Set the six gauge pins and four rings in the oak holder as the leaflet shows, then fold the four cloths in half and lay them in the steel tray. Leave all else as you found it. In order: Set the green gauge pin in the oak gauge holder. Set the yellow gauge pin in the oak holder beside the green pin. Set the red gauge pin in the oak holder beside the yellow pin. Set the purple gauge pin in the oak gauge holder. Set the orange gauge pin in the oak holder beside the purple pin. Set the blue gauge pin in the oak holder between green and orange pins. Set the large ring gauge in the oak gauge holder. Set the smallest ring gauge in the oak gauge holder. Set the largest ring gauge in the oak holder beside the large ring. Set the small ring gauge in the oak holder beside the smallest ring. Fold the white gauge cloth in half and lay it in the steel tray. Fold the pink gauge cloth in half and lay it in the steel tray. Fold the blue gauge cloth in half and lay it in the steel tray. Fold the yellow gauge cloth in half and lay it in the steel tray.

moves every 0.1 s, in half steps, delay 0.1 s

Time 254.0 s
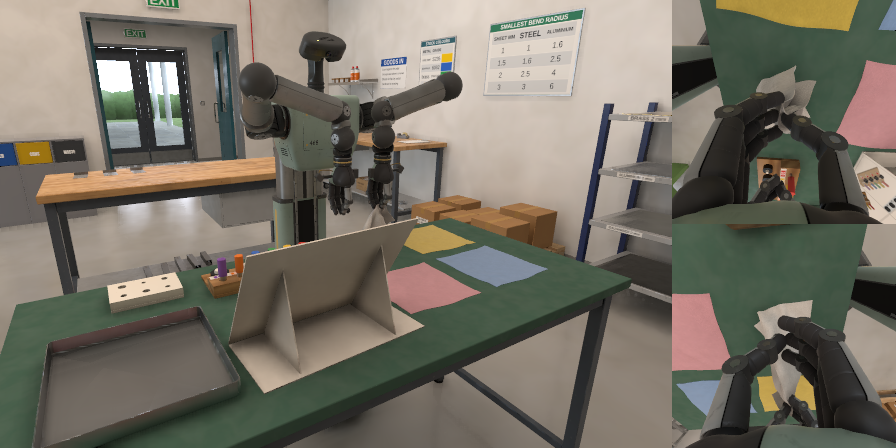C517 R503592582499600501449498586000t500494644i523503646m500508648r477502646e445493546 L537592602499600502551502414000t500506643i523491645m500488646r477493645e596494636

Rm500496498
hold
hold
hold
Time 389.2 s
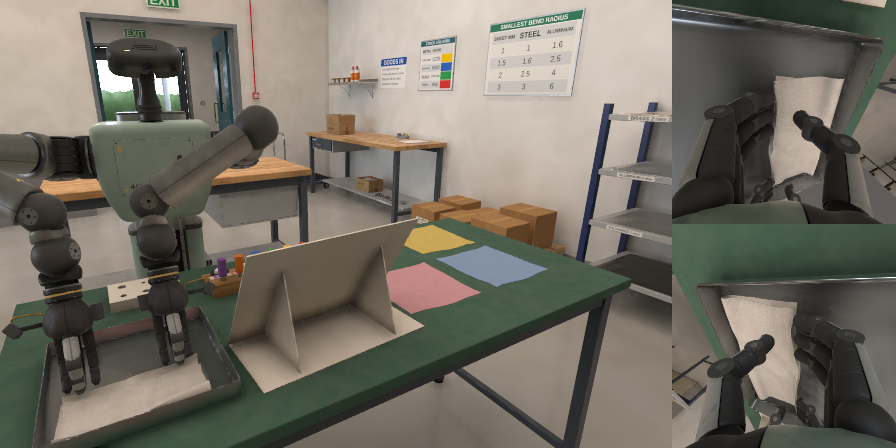C517 R382624407520592467453539579023t500479645i523520646m500520647r477519646e303522442 L419624430519592467547462420022t500520645i523481647m500481646r477481647e453518493

R488490524505500505500t500495500i500505500m500504500r500505500 L490490524505500503500t500505500i500495500m500495500r500495500
R488490524t500498500i500502500m500502500r500502500 L490490524505500503500t500502500i500498500m500498500r500498500
R489488520503500503500t500496500i500505500m500505500r500504500 L488488522505500503500t500504500i500496500m500496500r500496500
R490486517505500503500t500499500i500501500m500502500r500502500 L490486517505500503500t500502500i500499500m500499500r500499500
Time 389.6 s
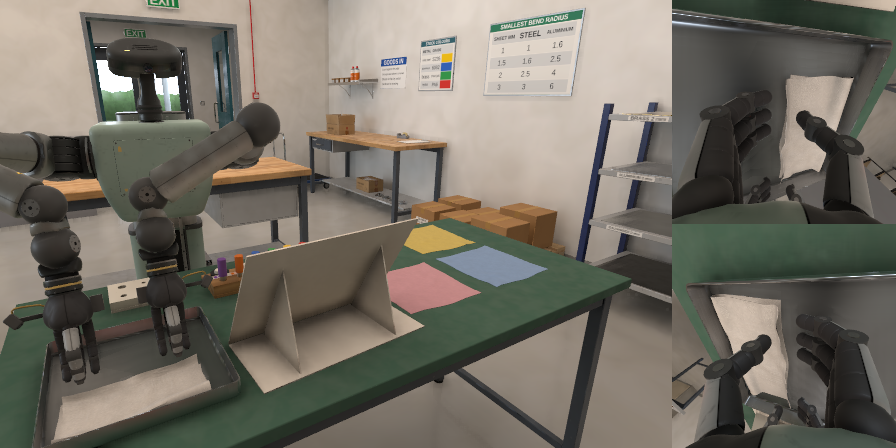C517 R379623412518594470452535580030t500475645i523523647m500523647r477523647e301521443 L417622434517594470548465419029t500524645i523477647m500477647r477477647e455517494

R494480516505500503500t500496500i500504500m500504500r500504500 L492482515505500503500t500504500i500496500m500496500r500496500
R496474514505500503500t500498500i500501500m500501500r500502500 L494476514505500503500t500502500i500499500m500498500r500499500
R496464514505500503500t500497500i500503500m500502500r500502500 L496464514t500503500i500497500m500497500r500497500
R494456514503500503500i500501500e498470509 L496456514503500503500
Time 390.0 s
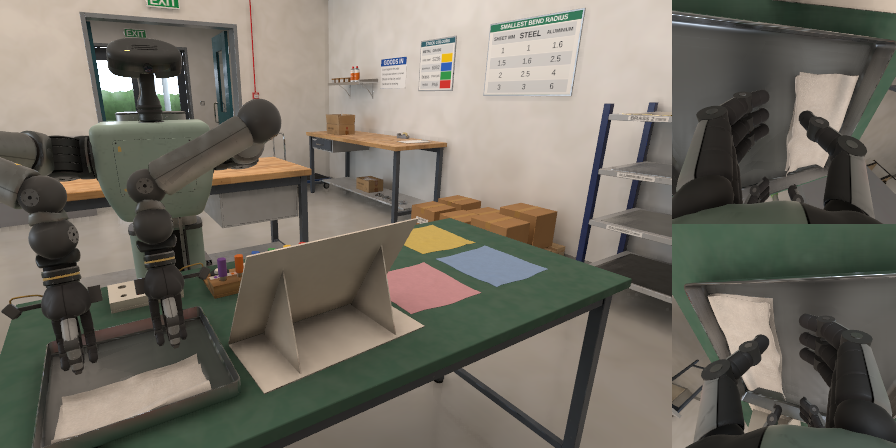C517 R378619415516595473451531582036t500473645i523526647m500526647r477526647e300518444 L415619438515595474548469418035t500527645i523474647m500474647r477474647e455515495

R494448514503500503500i500502500m500502500r500502500 L496448514505500503500t500502500m500498500r500498500
R495446512503500503500t500499500 L495446512i500499500
R494446510502500501500t500499500 L495446512502500501500i500499500r500499500
R494448510502500501500t500499500i500501500m500501500 L496448509t500501500m500499500r500499500e497470513
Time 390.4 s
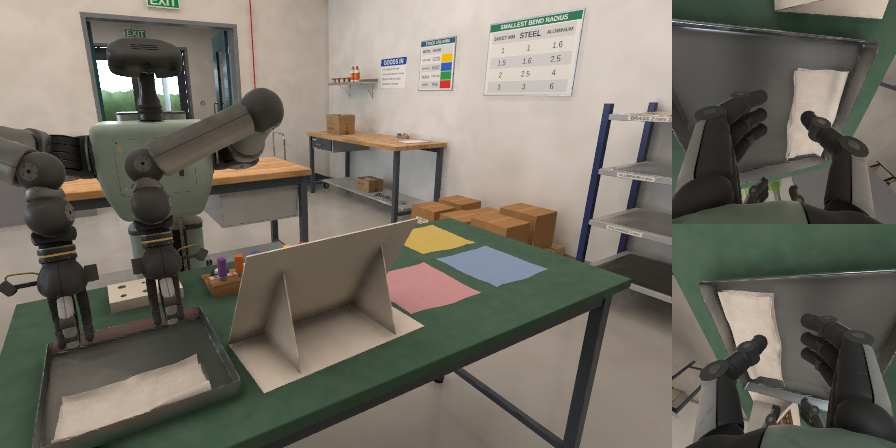C517 R376608418515596476451528582039t500471645i523528647m500528647r477528647e298512446 L413608440514596476549472417039t500529645i523473647m500472647r477472647e456509498

R496454509502500501500 L498454507502498501500e495472512
R500458508502500501500t500499500r500501500 L498460507t500501500i500499500r500499500
R500468506 L500470506
R499480504 L500480506
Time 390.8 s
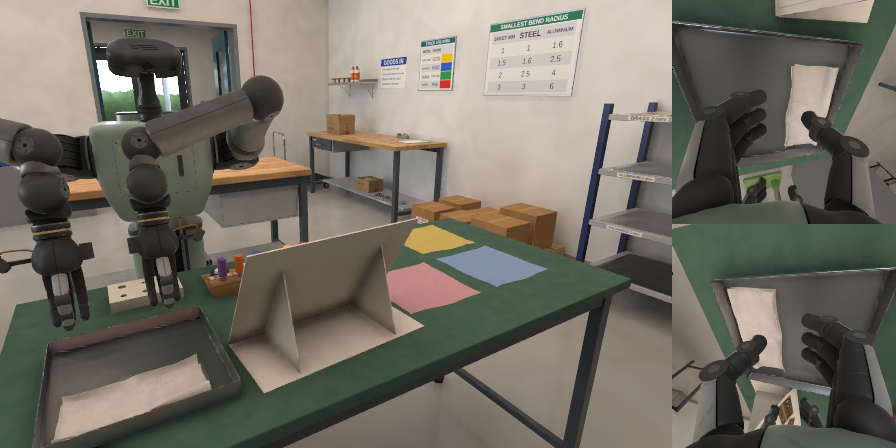C517 R375598420514596477451527583041t500470645i523529647m500528647r477528647e296507448 L412598441513597477550474417041t500530645i523472647m500471647r477472647e456502501

L499490504
R501496502 L501496502
hold
hold
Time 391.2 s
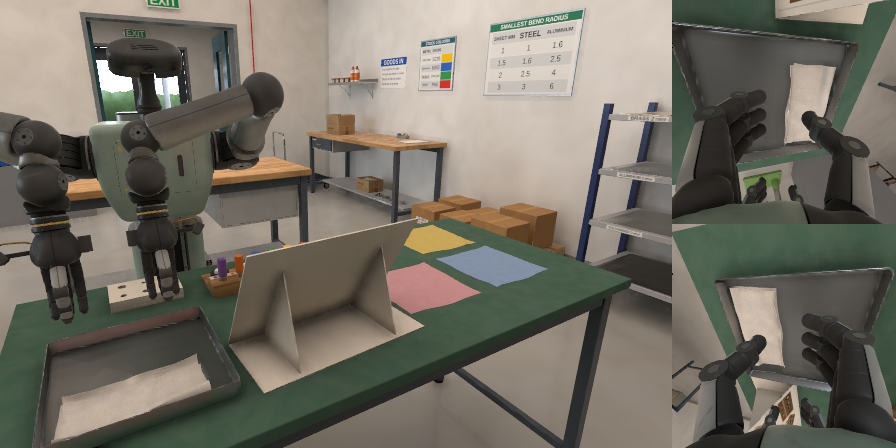C517 R375596420514597478451526583041t500470645i523529647m500529647r477529647e296506449 L412595442513597477550474417041t500530645i523471647m500471647r477471647e456501502

R500496508501500502500r500499500 L500498506502500501500
R500494515502500501500t500501500m500499500 L497496513t500499500i500501500r500501500
R500492523502500501500i500499500 L497492519502500501500m500501500e502492506
R500492529503500503500r500499500 L496490524505500503500e500486508
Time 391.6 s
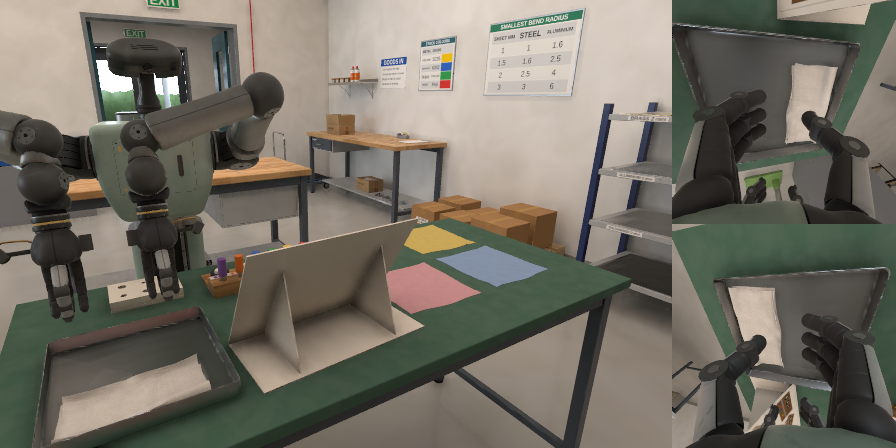C517 R375595421513597479450525583041t500470645i523529647m500528647r477529647e296505449 L412595443513597479550475417041t500530645i523471647m500471647r477471647e456501502

R500490535505500505500t500501500r500499500 L495488528505500503500t500497499i500502499m500502499r500502499e505488509
R500490537507500504500t500501500i500498500m500499500r500498500 L494490529505500505500t500499500i500501500m500502500r500502500e508494506
R500490535505500503500t500504499m500498499 L493490527505500505500t500497500i500502500
R500490531505500503500t500502500m500498500 L495490526505500503500t500499500i500501500
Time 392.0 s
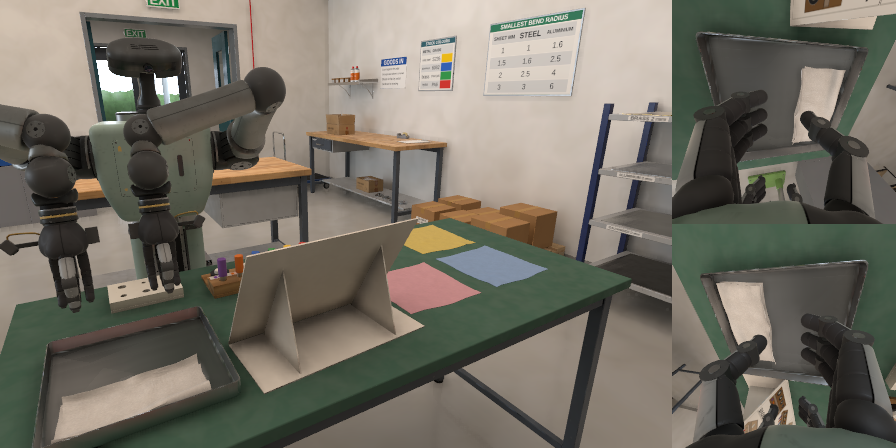C517 R374593428511598482450521584039t500471645i523528647m500528647r477528647e297503450 L411593448510598482550479416038t500529645i523473646m500473646r477473646e457498504

R501492525t500503500i500499500m500498500r500498500 L498492521504500501500t500498500i500501500m500501500r500501500
R500494516502500501500t500500501m500499500r500499500 L497494513502500501500t500500501
R498496509t500499500
Rt500499500 Lt500501500
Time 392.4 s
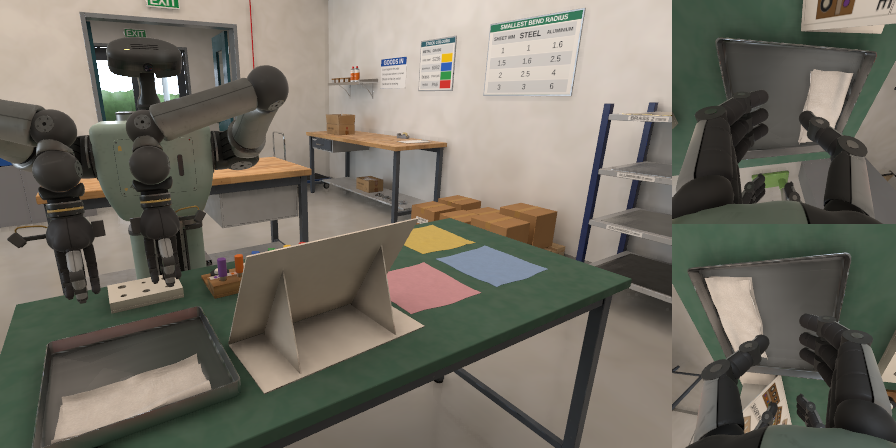C517 R374592433509598485450518585035t500473645i523526647m500526647r477526647e297502450 L410592452509598485550483415036t500527645i523474647m500474647r477474647e459497505

Rm500501500
hold
hold
B500504500
B499510501
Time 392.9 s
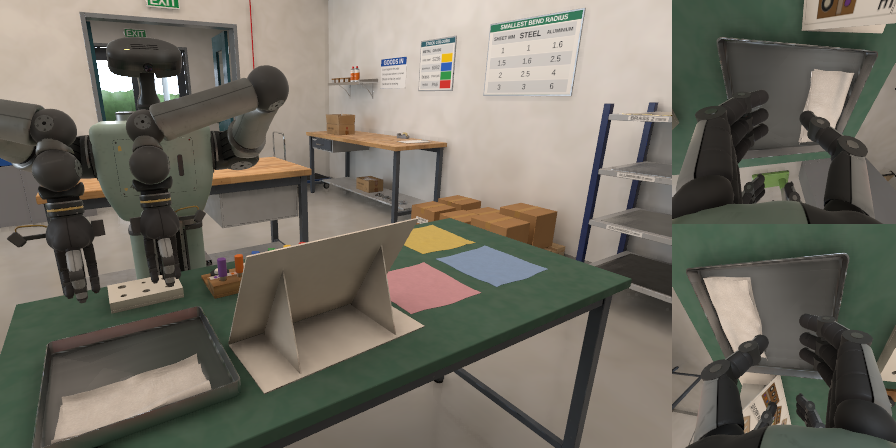C517 R374592433509598485450517585036t500472645i523526647m500526646r477526647e297502450 L410592452509599485551483415036t500528645i523474647m500474647r477474647e459497505

B498517502
B497524503
B497531504
R504498505 L504498505 B496537505
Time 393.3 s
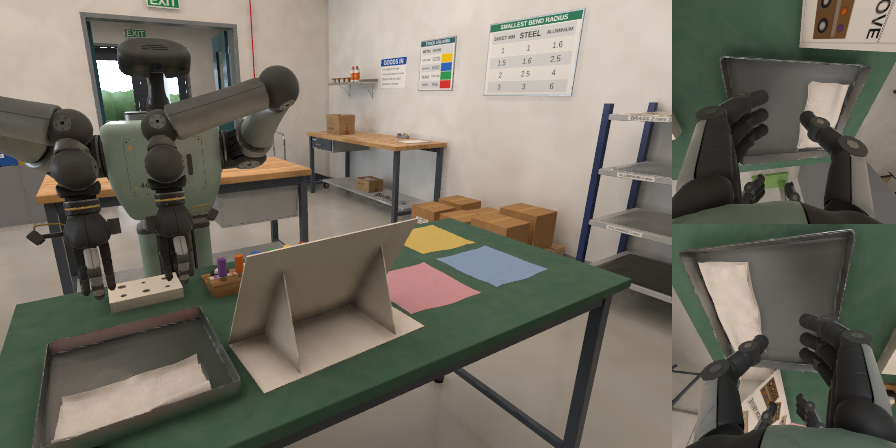C517 R382592437509598485449517584036t500472645i523526647m500526646r477526647e304502453 L418592457509599485551483416036t500528645i523474647m500474647r477474647e465497509

B496542506
B495548506
B494553506
B493558507
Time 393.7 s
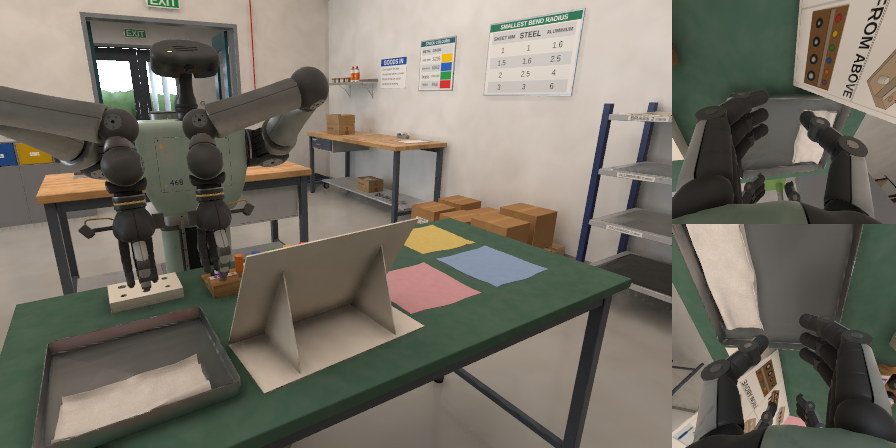C517 R402592447510598486448517583036t500472645i523526647m500526646r477526647e322502461 L437592467509599486552483417036t500528645i523474647m500474647r477474647e482497520

B493561508
B493564509
B493566509
B493570509
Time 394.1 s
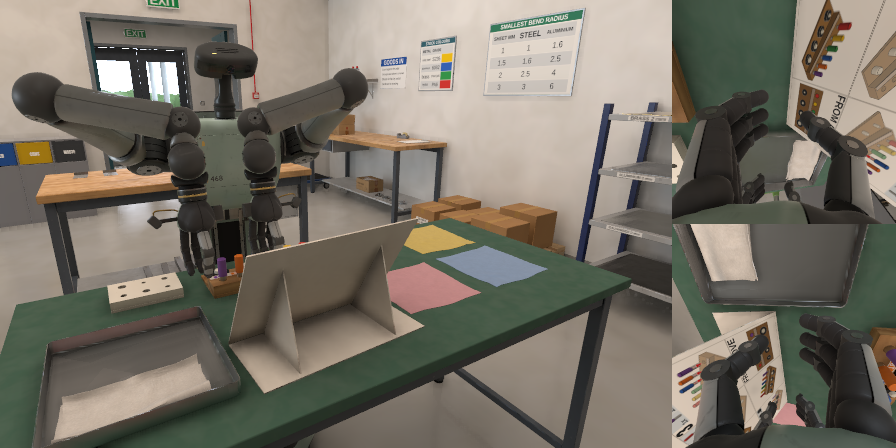C517 R429592462510598486445517582036t500472645i523526647m500526646r477526647e348502473 L464592483510599486555483418036t500528645i523474647m500474647r477474647e507497536

B493569509
B492570509
B492570509
B492569509
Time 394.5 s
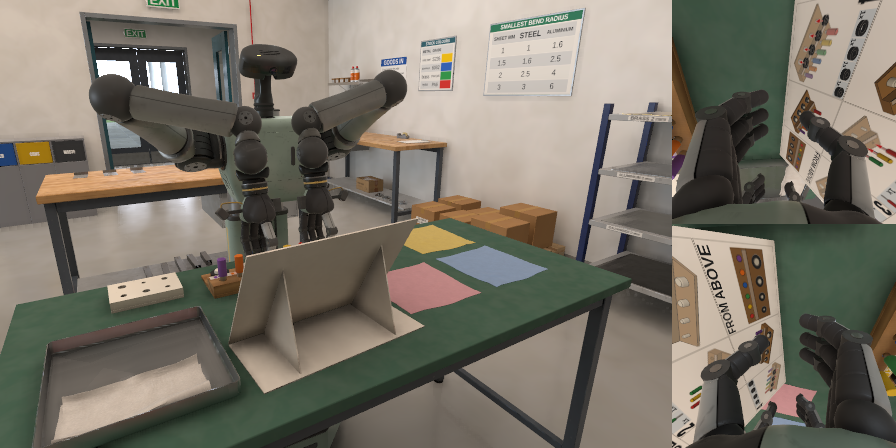C517 R460592479510598486443517581036t500472645i523526647m500526646r477526647e378502488 L493592501510599486557483420036t500528645i523474647m500474647r477474647e535497555

B493568509
B493566508
B493562508
B494559507
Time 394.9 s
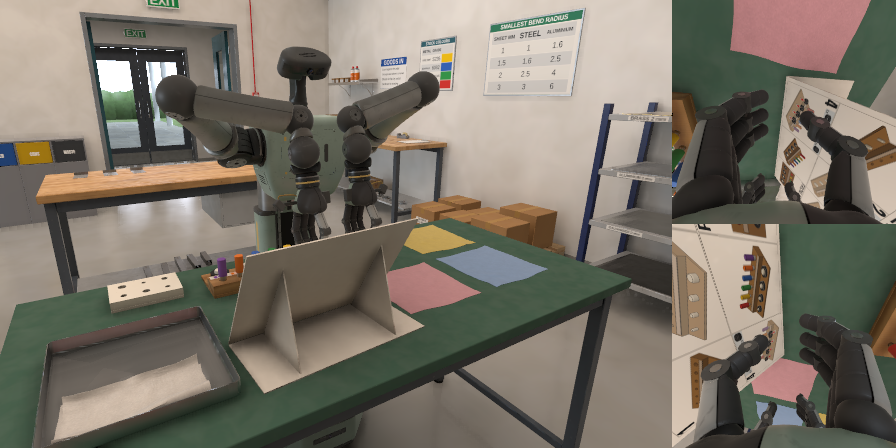C517 R488592497510598486441517579036t500472645i523526647m500526646r477526647e406502504 L521592519510599486559483421036t500528645i523474647m500474647r477474647e562497575

B494556507
B494550506
B495546506
B496539505
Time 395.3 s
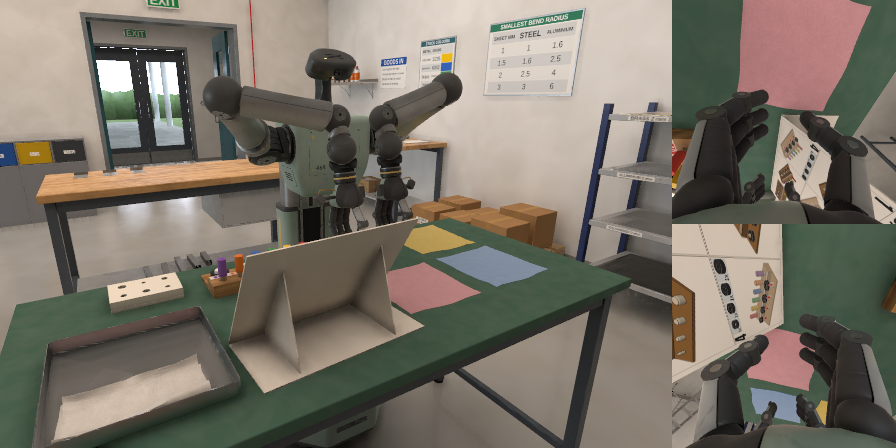C517 R510592511511598486440517578036t500472645i523526647m500526646r477526647e429502517 L543592535510599486561483422036t500528645i523474647m500474647r477474647e583497591

B497533505
B497527504
B498521502
B498514501
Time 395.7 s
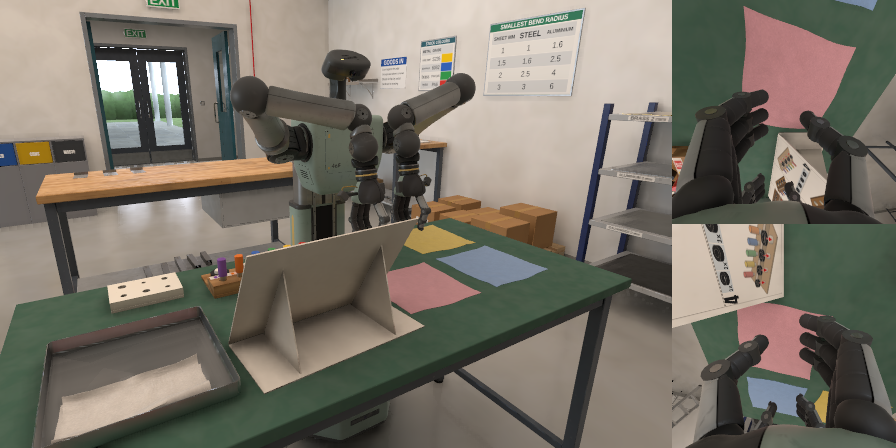C517 R524592520511598486439517577036t500472645i523526647m500526646r477526647e444502525 L556592543510599486562483423036t500528645i523474647m500474647r477474647e596497602

B499507501
hold
hold
hold
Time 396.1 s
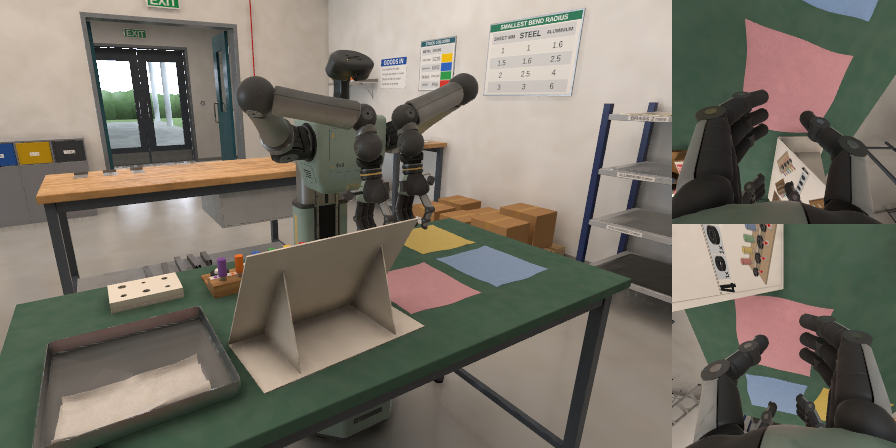C517 R526592521511598486438517577036t500472645i523526647m500526646r477526647e447502527 L558592545511599486562483423036t500528645i523474647m500474647r477474647e599497604

hold
hold
hold
hold
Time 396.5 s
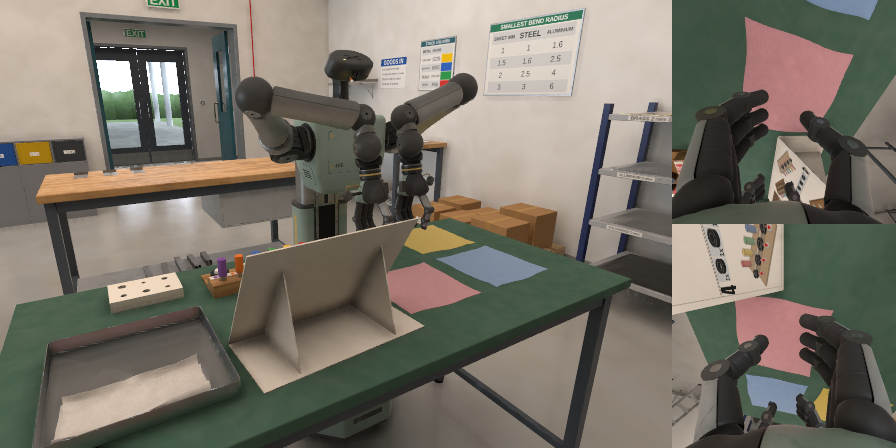C517 R526592521511598487438517577036t500472645i523526647m500526646r477526647e447502527 L558592545511599487562483423036t500528645i523474647m500474647r477474647e599497604

hold
R505500505 L506502498
R512504507500502500500 L513506496502502501500
R522508511502504501500 L525514491503504503500
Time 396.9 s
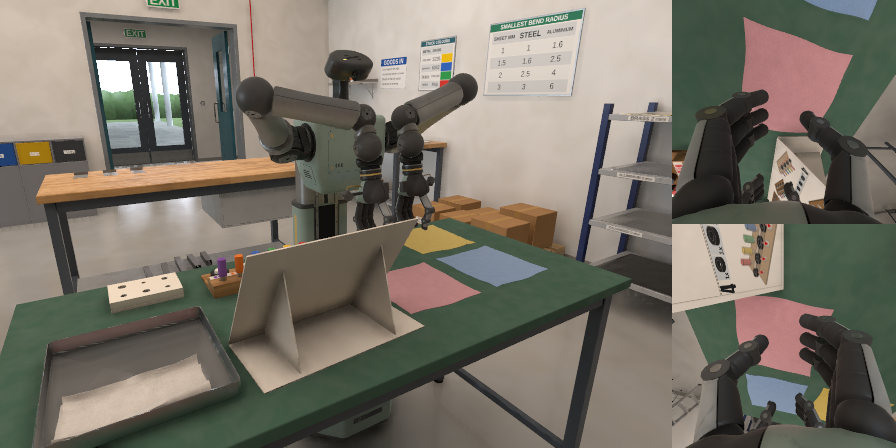C517 R526592521511598487439517577036t500472645i523526647m500526646r477526647e447502527 L559592545511599487562483423036t500528645i523474647m500474647r477474647e599497604

R529512515503506503500 L534518486503506503500
R536516517503506503500 L541524482505506503500
R540518518502506501500 L545528477505506503500
R542520515502506501500 L547532476505508505500
